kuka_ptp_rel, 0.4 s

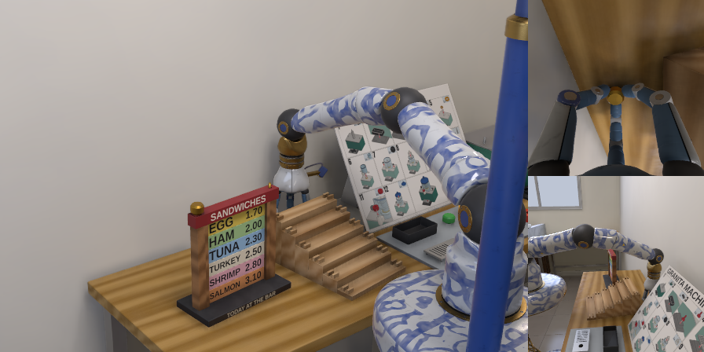R joints 22 70 39 55 -40 66 -130, 675 -61 21, 0 0 -100, -79 62 0, 21, tips 0 -19 146, 16 9 146, -16 9 146. Torso joints 528. Base. Camera -670 1064 865, 73 -57 -38, -61 -79 1

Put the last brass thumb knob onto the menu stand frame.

PTP_REL {A1 1.31, A2 -7.83, A3 3.15, A4 3.44, A5 1.60, A6 5.30, A7 0.24}
GRIP(5.7)
SET_thumb({thumb_x 0.0, thumb_y -1.2, thumb_z 0.4})
SET_index({index_x 1.2, index_y 0.1, index_z 1.1})
SET_middle({middle_x -1.3, middle_y 0.1, middle_z 0.2})
